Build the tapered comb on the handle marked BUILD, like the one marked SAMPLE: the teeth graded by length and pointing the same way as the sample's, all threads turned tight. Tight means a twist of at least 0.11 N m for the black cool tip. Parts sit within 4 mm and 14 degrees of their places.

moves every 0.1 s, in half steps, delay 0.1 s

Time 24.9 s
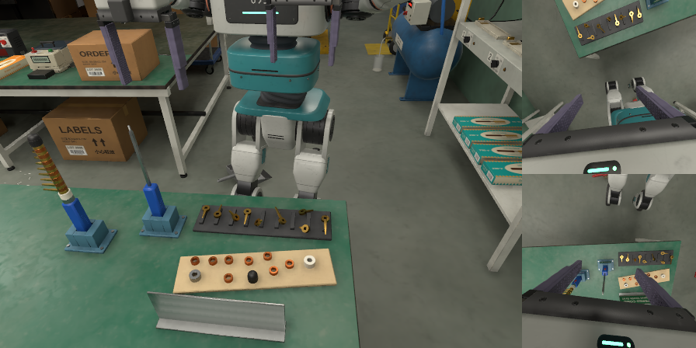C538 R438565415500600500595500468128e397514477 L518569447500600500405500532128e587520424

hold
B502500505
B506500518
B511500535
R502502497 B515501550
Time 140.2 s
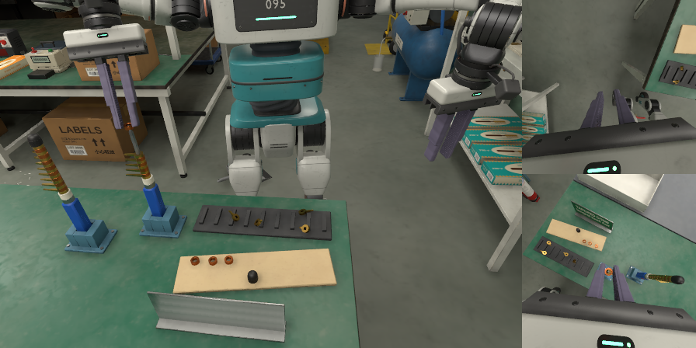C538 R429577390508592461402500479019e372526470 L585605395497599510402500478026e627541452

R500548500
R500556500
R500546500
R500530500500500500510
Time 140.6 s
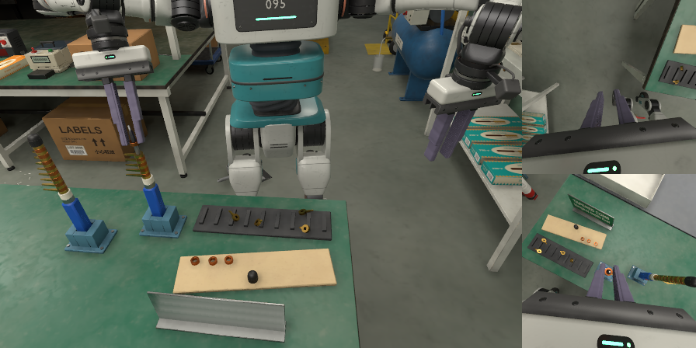C538 R429587390508592461402500479019e371530470 L585605395497599510402500478026e627541452

hold
R500502500
hold
hold
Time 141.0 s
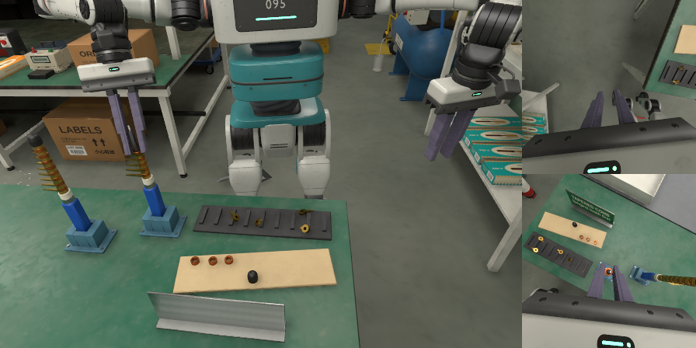C538 R429590390508592461402500479026e371530470 L585605395497599510402500478026e627541452

hold
R500498503
R497492510
R497484525
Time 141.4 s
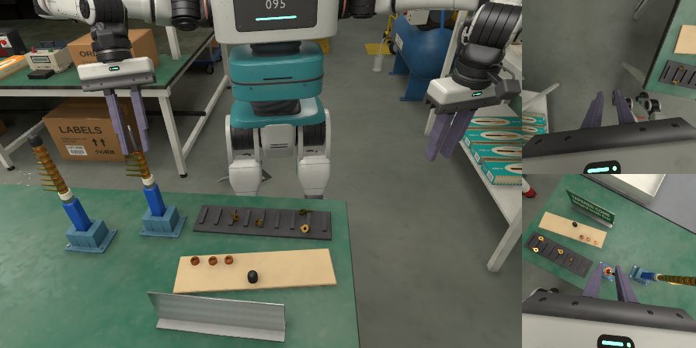C538 R428589391508592461402500479029e371531471 L585605395497599510402500478026e627541452

R506478546
R522480558498496499500
R554496537496488499500
R585518510494478498497e515476466
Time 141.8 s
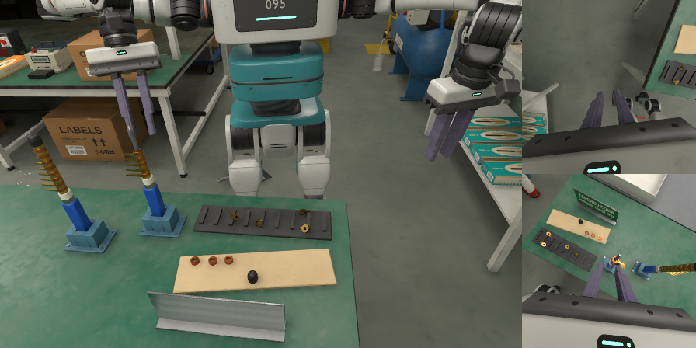C538 R434586400510591459403500475029e369532475 L585605395497599510402500478026e627541452

R595528495492470497500e520472455
R590528492489466495500
R586530491488466493500
R586532491490466493500
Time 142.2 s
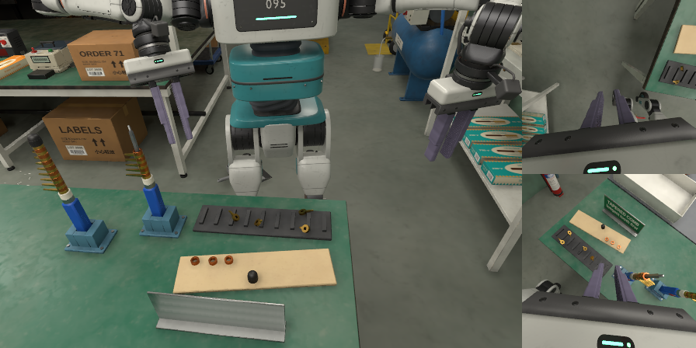C538 R454592399522587457412499453026e374528464 L585605395497599510402500478026e627540452

R586534491490464493500
R583536491489464492500e522504457
R581538495490466490500e525506456
R581540497493466490500e527514453
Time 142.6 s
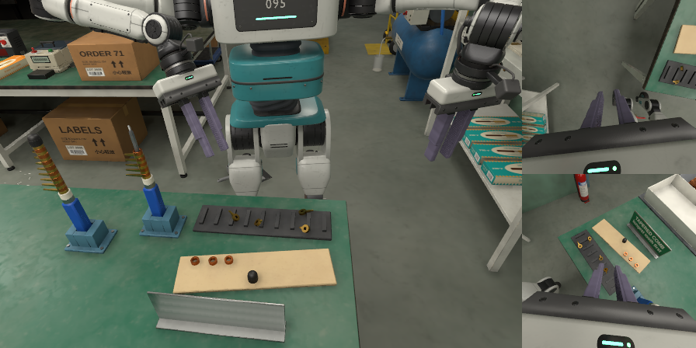C538 R473600398538583459427500432026e379528454 L585605395497599510402500478026e627540452

R581542497493464490500e530520452
R578544498491466489500e531522454
R577548499491466489500
R574550500493466490500
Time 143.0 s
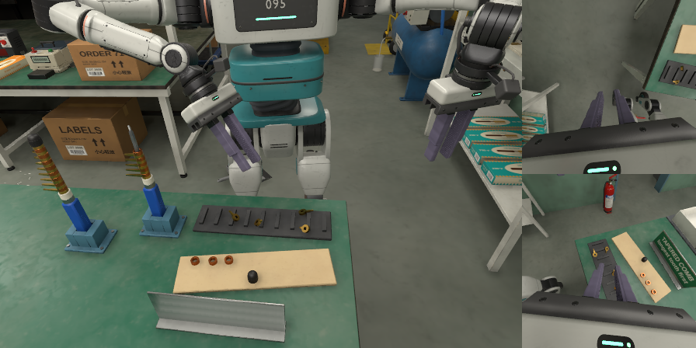C538 R490610398554577467447500415026e387533443 L585605395497599510402500478026e627540452

R573558501494468491500
R569564501495472489500
R556562499498482493500
R541554495498492496500e537538470
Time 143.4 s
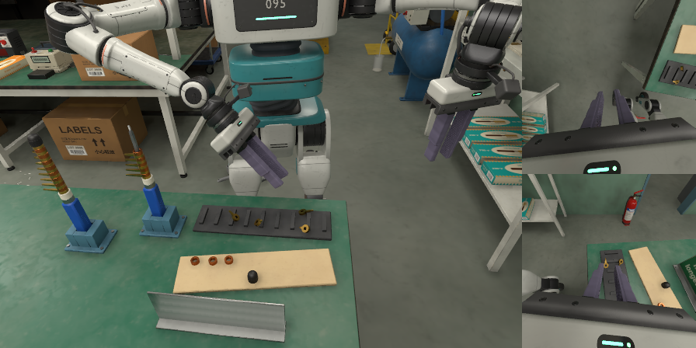C538 R505623398564573477466500406026e397542433 L585605395497599510402500478026e627540452

R525534496
R510518497
hold
hold
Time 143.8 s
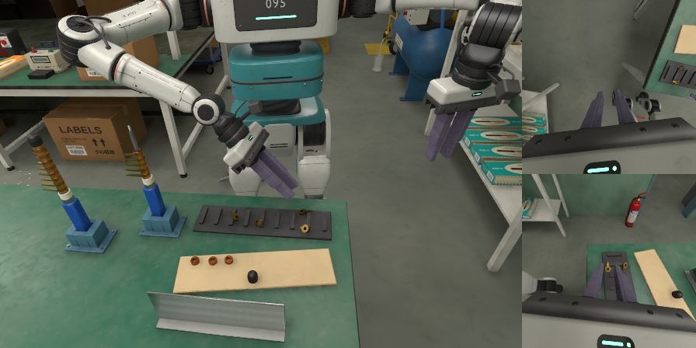C538 R509628397565572477466500406026e400546431 L585605395497599510402500478026e627540452

hold
R510508497
R519516494
R527530490
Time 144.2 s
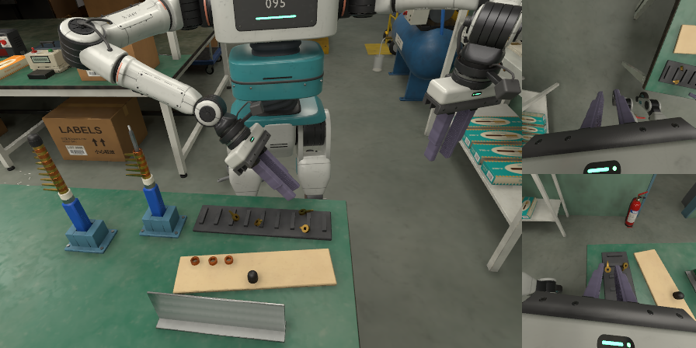C538 R511630397565572477467500406026e402548430 L585605395497599510402500478026e627540452

R531540488
R523544489
R512540494
R504530498
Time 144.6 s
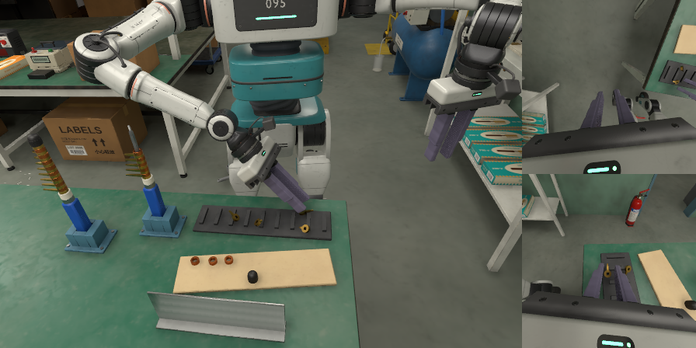C538 R516639395565572477467500406026e407555427 L585605395497599510402500478026e627540452

R500522500
hold
hold
R500500500
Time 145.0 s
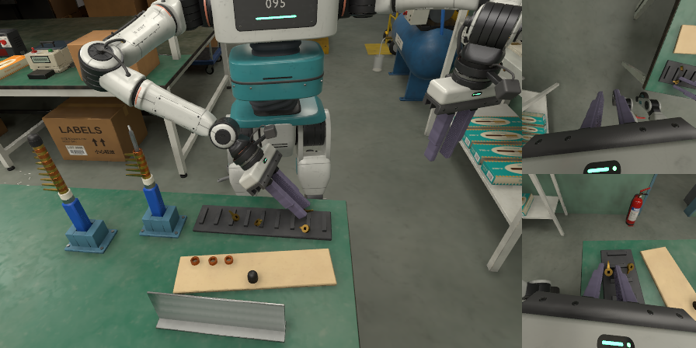C538 R516642395565572477466500406026e407558427 L585605395497599510402500478026e627540452

R500500500500500500491
hold
hold
hold
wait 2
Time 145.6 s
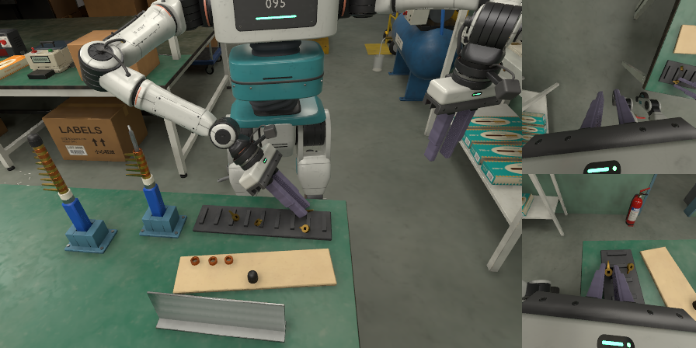C538 R516642395565572477466500406018e407558427 L585605395497599510402500478026e627540452

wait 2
R500484497e502474494
R496464495e499462494
R489438492500508503500e478464506
R477422491502520504500e467470515
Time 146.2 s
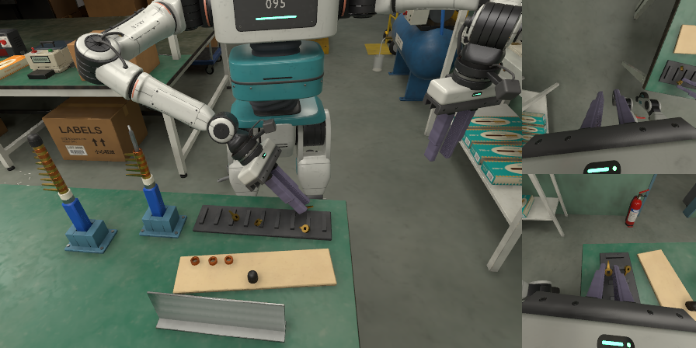C538 R515634394564572475464500407018e406552427 L585605395497599510402500478026e627540452

R475430494502528504500e471486516
R475446497502534504500e478500513
R475460497502538504500e490506507
R477464498502538501500e498506503
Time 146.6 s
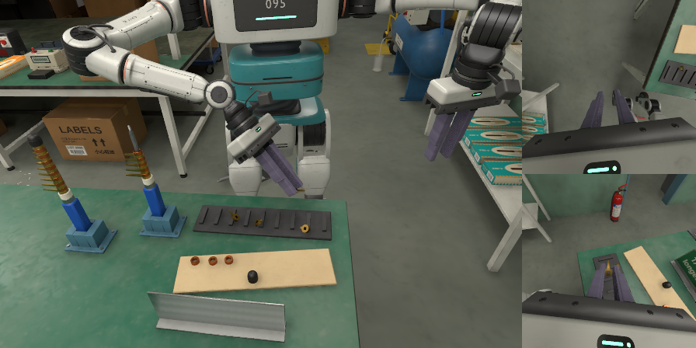C538 R509621393554575462442500418018e401550430 L585605395497599510402500478026e627540452

R477466501502538501500e501500498
R477468501503538502500e510496493
R477468501503538502500e518492489
R474472501505538504500e519490487
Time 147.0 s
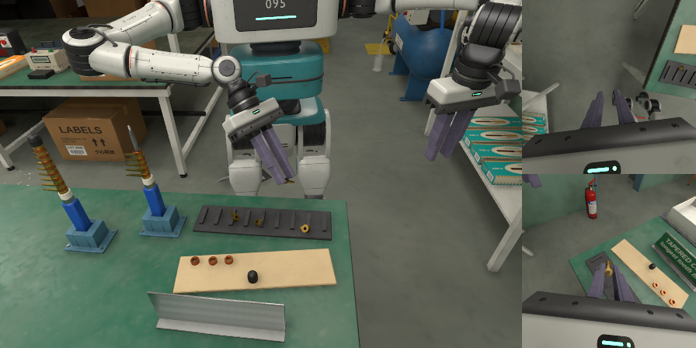C538 R504613393540576449421500439018e402550429 L585605395497599510402500478026e627540452

R473472503505536504500e522488487
R472472502503536502500e522482487
R470472503503538502500e528486486
R470472503505538504500e526484484
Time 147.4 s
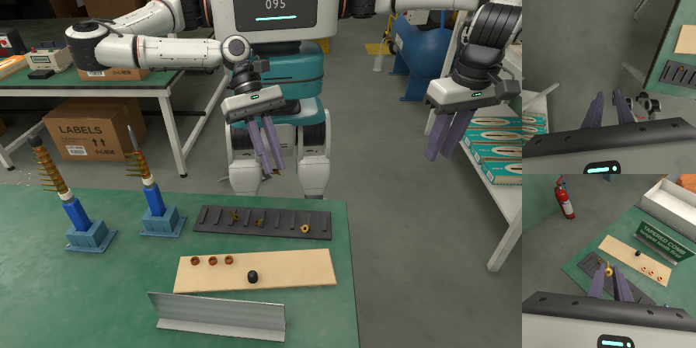C538 R497607393523578442407500464018e407547426 L585605395497599510402500478026e627540452

R470474503505538504500
R470474500504538501500
R469474502504538501500
R468474504504538501500
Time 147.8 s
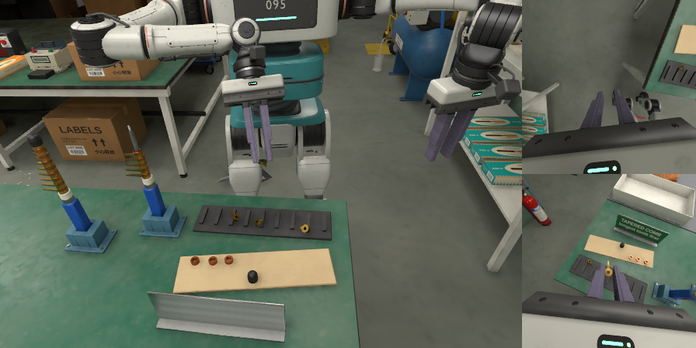C538 R490601394505581441400500492018e413544424 L585605395497599510402500478026e627541452

R469474502504536501500
R469476502504536501500e522480494
R466476502504538501500e518462496
R468476504503538500500e513446499
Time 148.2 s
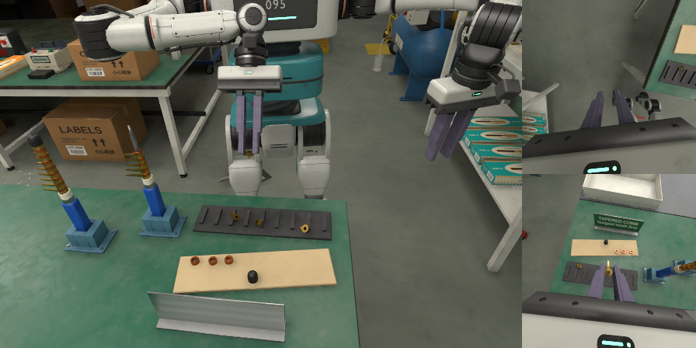C538 R483596395489583445402500520018e416538422 L585605395497599510402500478026e627540452

R466478502503538500500e509438504
R467478501506536499500e509436509
R467476501506536499500e506438512
R466476502504538498500e505436516
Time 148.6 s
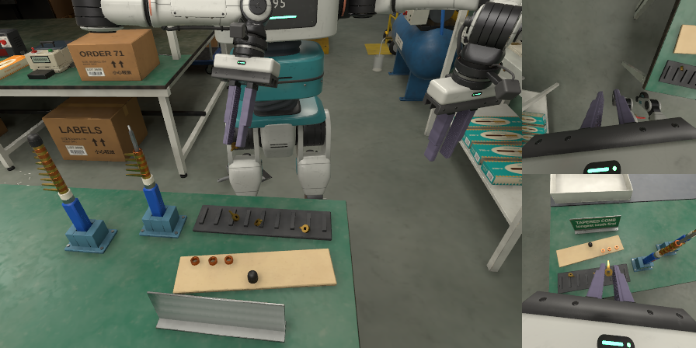C538 R476590395475584453412500547018e418525424 L585605395497599510402500478026e627540452

R464478501504538498500e503448517
R464478501504538498500e501458516
R464478501504538498500e499464514
R464478501502536497500e498472513
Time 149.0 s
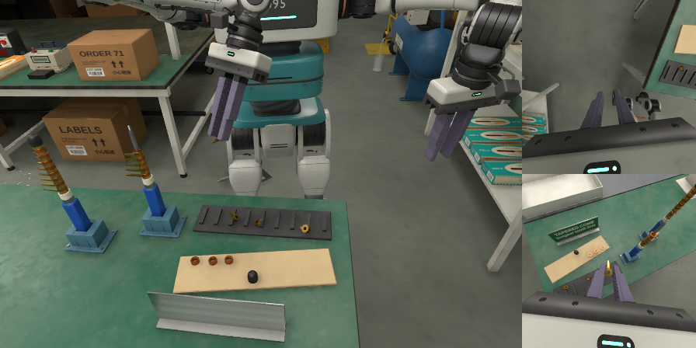C538 R468586395464586464429500571018e419515428 L585605395497599510402500478026e627540452

R466480500502536497500e495470516
R464482498502538497500e497474515
R466480500502538497500e495478514
R464480501502536497500e495474516
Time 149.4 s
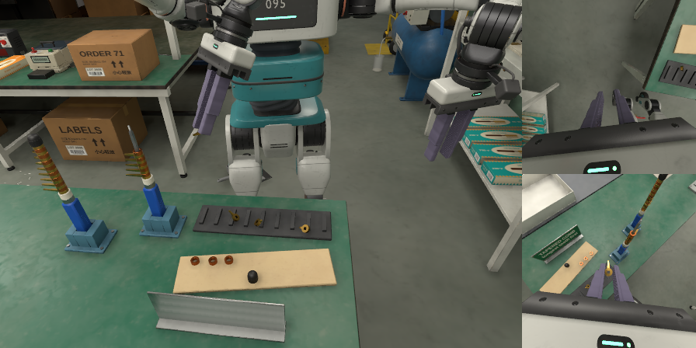C538 R460581395458588477452500588018e417509431 L585605395497599510402500478026e627540452

R463480500501536498500e493478517
R464482498501538498500e494478515
R464484498501538496500e493478517
R462484497501536496500e489486515
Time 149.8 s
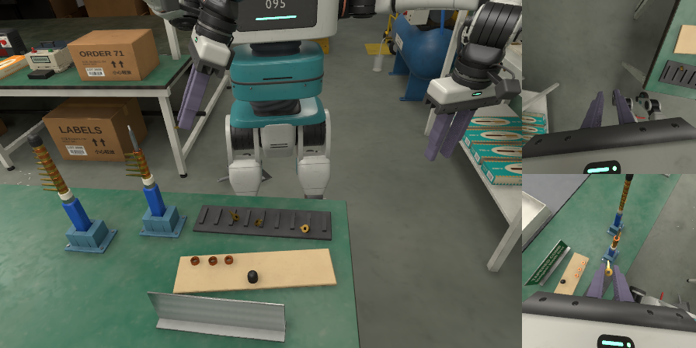C538 R452577395456589491479500598018e416504435 L585605395497599510402500478026e627540452

R462484497501536496500
R464484496500538497500
R461486496500538497500
R454486496500536497500
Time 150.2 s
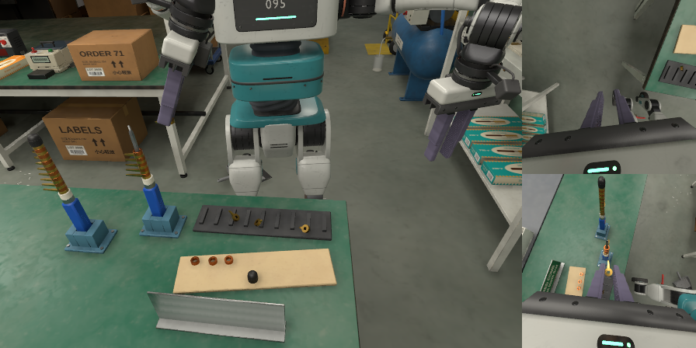C538 R444574394458591503508500600018e412504437 L585605395497599510402500478026e627541452

R443486493500532497500
R435486490500526497500
R443492490498516499500
R456498493
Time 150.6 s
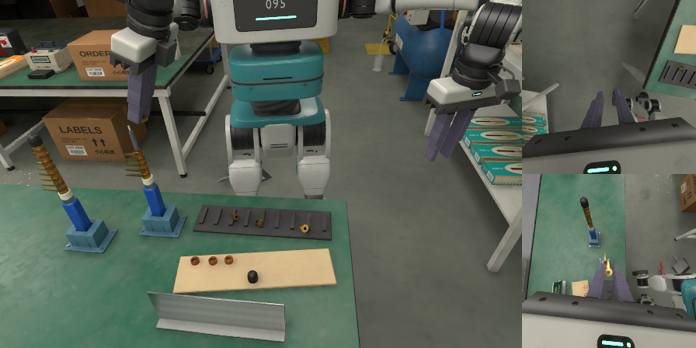C538 R431571392462592511528500596018e405506440 L585605395497599510402500478026e627540452

R474500496500502500500
R484502498
R491502499
hold
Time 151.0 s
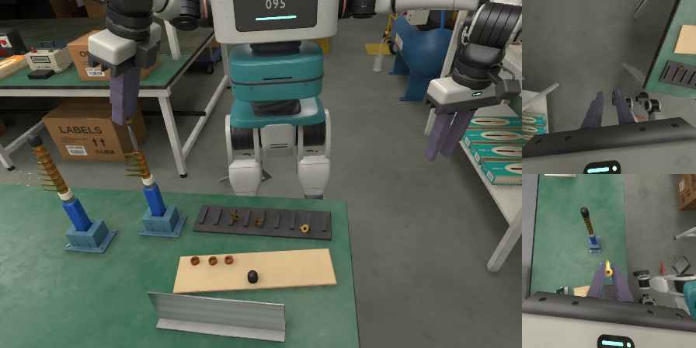C538 R426571392462592512529500596018e403506441 L585605395497599510402500478026e627541452

R498500499
hold
R500500500
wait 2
R502506501
R502514501
R499522502
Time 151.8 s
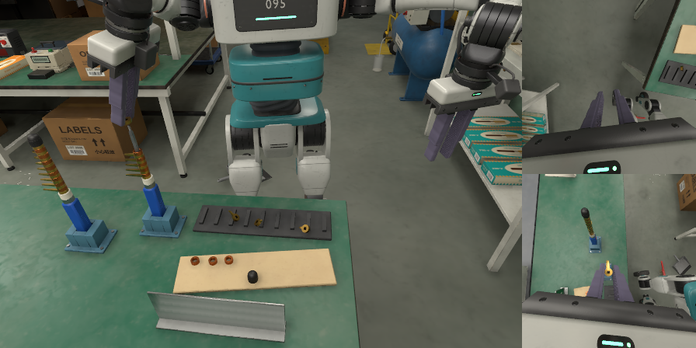C538 R427572392462592511529500596018e403507440 L585605395497599510402500478026e627540452

R499524502
R500526500
R500530500
R500542500
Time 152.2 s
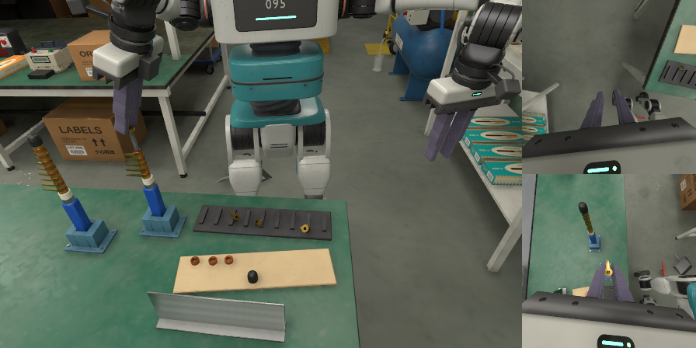C538 R426578392462592511529500596018e402509440 L585605395497599510402500478026e627540452

R500550500
R500542500
R500526500500500500510
R500512500
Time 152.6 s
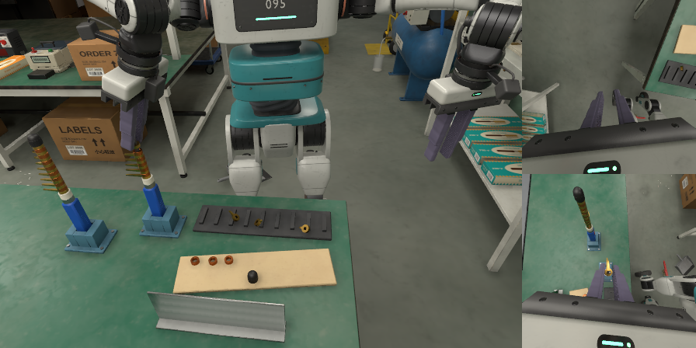C538 R426587392462592512529500596018e401513438 L585605395497599510402500478026e627540452

hold
hold
R503498500
R512490497e511488498
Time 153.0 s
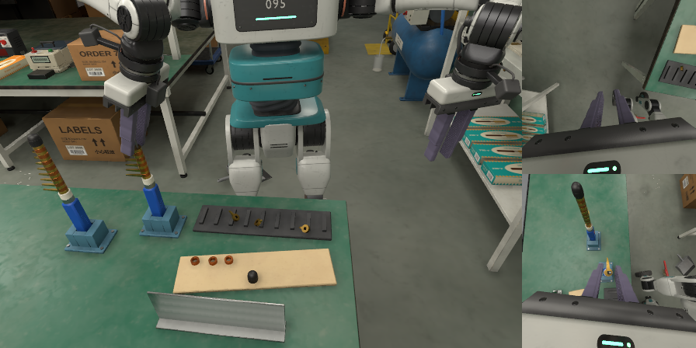C538 R426588392462592512529500596028e402513438 L585605395497599510402500478026e627540452

R527484490500498500500
R549480477500496500500
R566484464500494500500
R565506448500482500500
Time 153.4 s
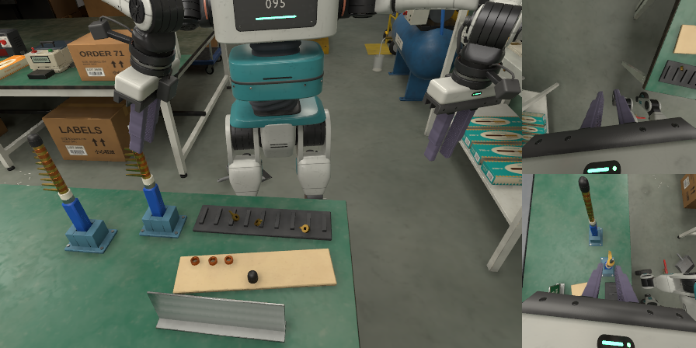C538 R436584387461592510526500597028e411511433 L585605395497599510402500478026e627540452

R554530440500470500500
R545548441498464499500
R541558448498464499500
R539566454498462499500
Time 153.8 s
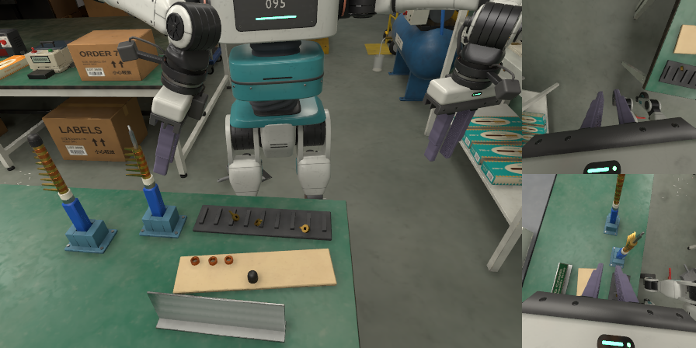C538 R447593375460592501502499600028e422517426 L585605395497599510402500478026e627540452

R537572460498462499500
R534576470498464499500
R532578476498464499500
R527580480497462500500
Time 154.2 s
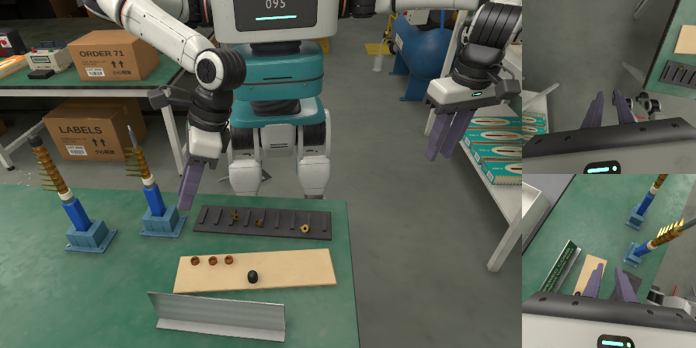C538 R455610368462592490474500596028e427525422 L585605395497599510402500478026e627540452

R519582484500464500500
R508578486500476500500
R497566488498486499500e505528494
R495542494
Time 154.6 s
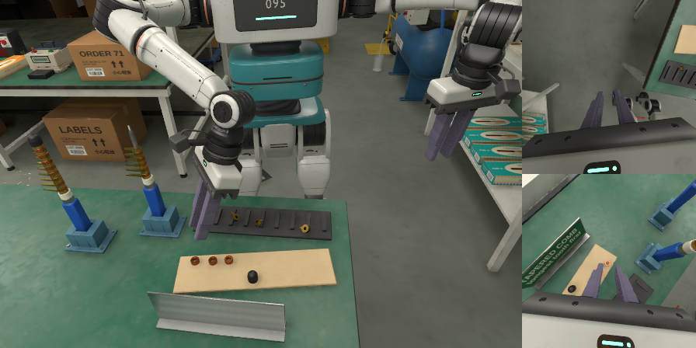C538 R457627364464592482455499589028e429533420 L585605395497599510402500478026e627540452

R497518498
hold
R498500499
hold
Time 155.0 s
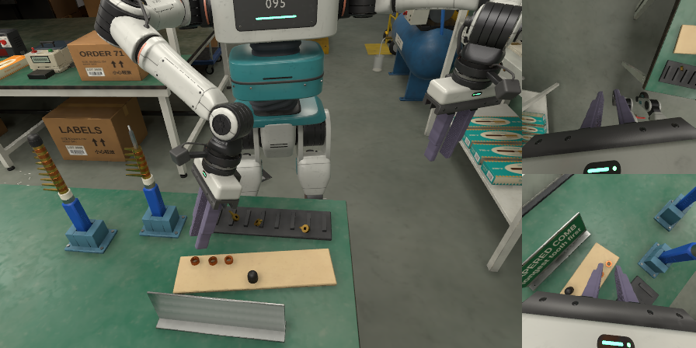C538 R457629364465592482455500589028e429534419 L585605395497599510402500478026e627540452

hold
R492508497
R485518494
R478532489
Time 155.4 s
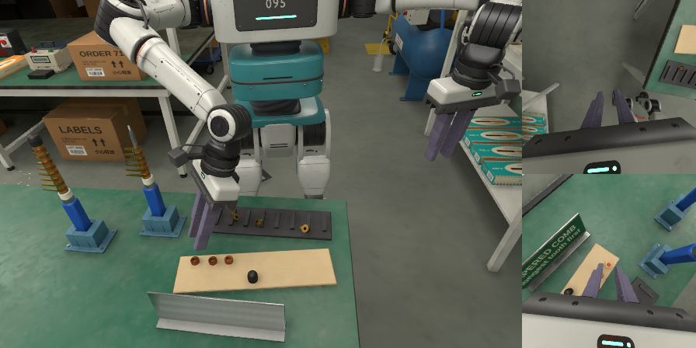C538 R455631363465592482455500589028e428535419 L585605395497599510402500478026e627540452

R477542488
R483544493
R492538497
R497528498
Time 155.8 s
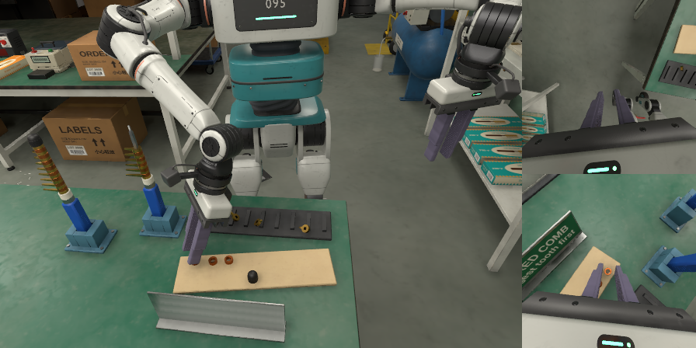C538 R451640361465592482455500589028e428541419 L585605395497599510402500478026e627540452

R498522499
R500512500
hold
hold
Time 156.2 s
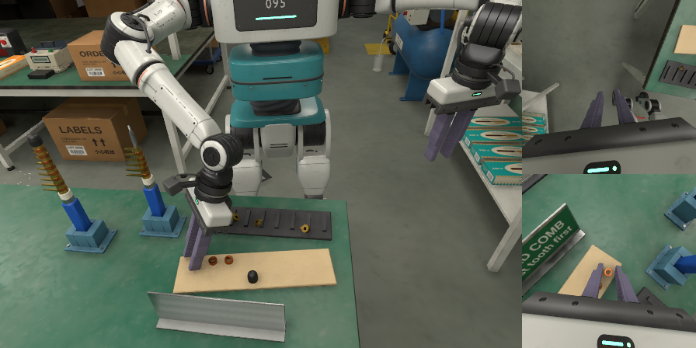C538 R451643361465592482455500589028e429543419 L585605395497599510402500478026e627540452

R500500500500500500488
R500500500
hold
hold
R500490500
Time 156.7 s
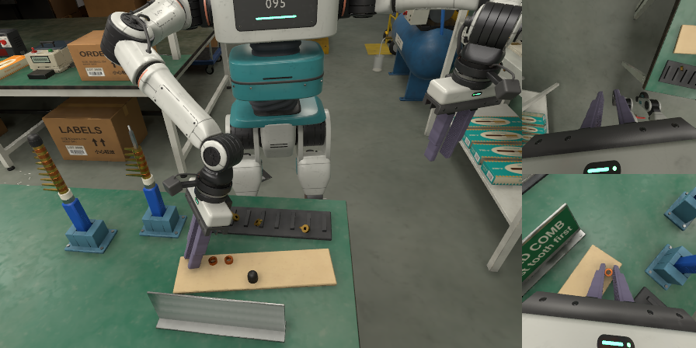C538 R451643361465592482455500589018e429543419 L585605395497599510402500478026e627540452

R500474500
R500448503
R503420510500496500500
R503400517500494500500
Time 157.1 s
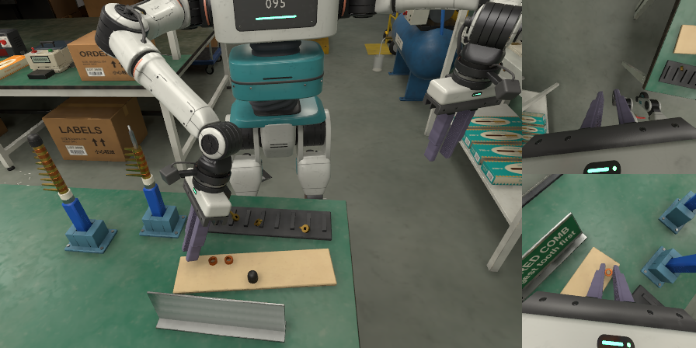C538 R451632362465592481454500589018e426536420 L585605395497599510402500478026e627540452

R502394524500492500500
R500394527502490501500
R498396530502488501500e470432530
R492398534502488501500
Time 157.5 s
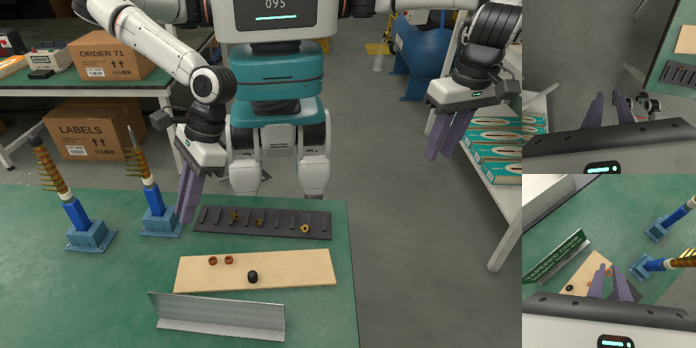C538 R452609368466592478447501585018e418521426 L585605395497599510402500478026e627541452

R485398534502488501500
R475400534501490498500
R467404535501490498500
R456410537502488501500
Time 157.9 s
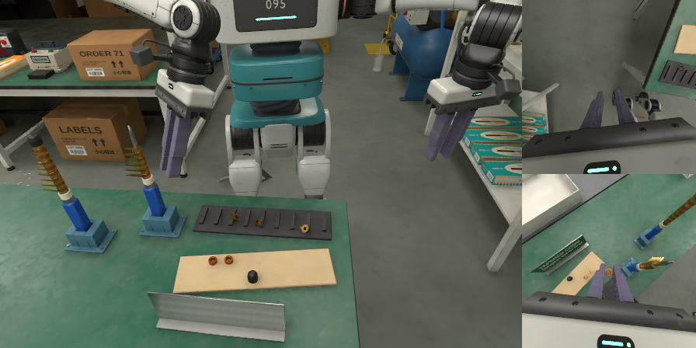C538 R446586376469592475439501579018e407510436 L585605395497599510402500478026e627541452

R442420539502488501500
R435436542502492501500e437482563
R431458546502494501500e440492562
R442478542
